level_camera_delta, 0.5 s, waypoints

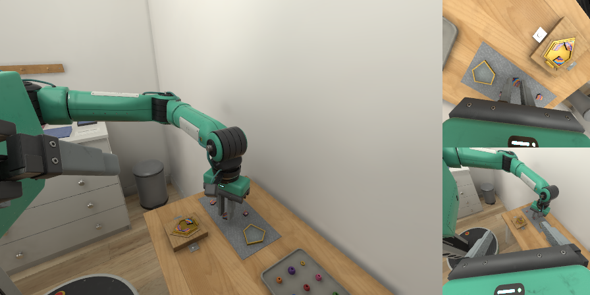R -167 117 159, 9 58 81, 96 -27 9, 110. L 13 405 410, 0 100 0, -85 0 52, 18. Camera 453, 0 45 89, 100 0 0

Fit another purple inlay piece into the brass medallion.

R500500500500500500500 L425469488500407500497
